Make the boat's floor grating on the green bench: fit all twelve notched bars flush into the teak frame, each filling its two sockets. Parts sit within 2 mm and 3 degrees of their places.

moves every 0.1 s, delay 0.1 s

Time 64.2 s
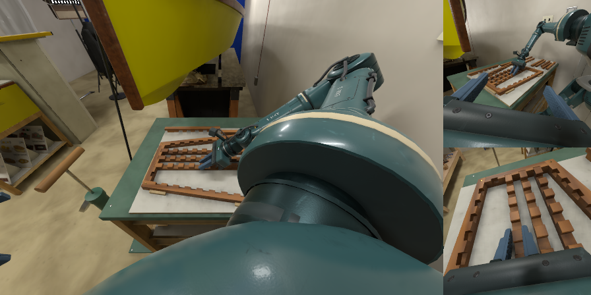C544 R482619348424566500500500600019e579533341 L407571276578507562560521423110e408596187 E447543

hold
hold
R501500501500500500511
hold
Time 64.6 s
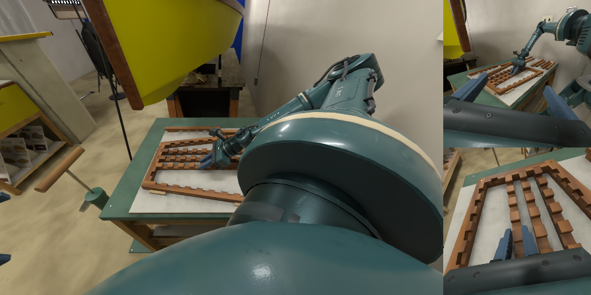C544 R482619348424565500500500600019e580533341 L407571276578507562560521423110e408596187 E447543

hold
R500501499
hold
R500496499
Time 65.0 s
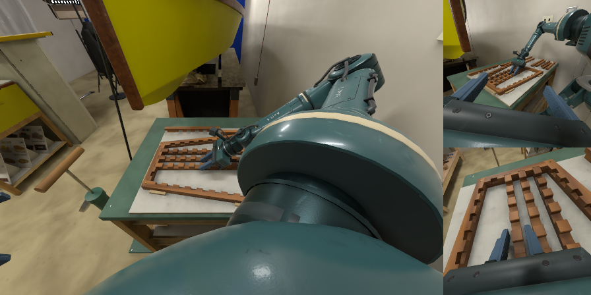C544 R483619348424566500500500600030e580533341 L407571276578507562560521423110e408596187 E447543

R500490500
R502481502500502500500
R506472504500505500500
R511473509500510500500
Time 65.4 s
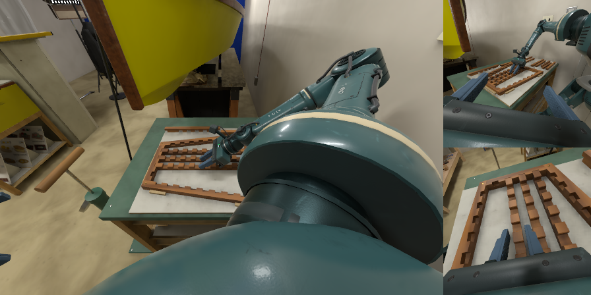C544 R483615348424566501501500600030e580529340 L407571276578507562560521423110e408596187 E447543

R517483514500515500500
R520493517500518501500
R522498518500519501500
R522500518500519500500
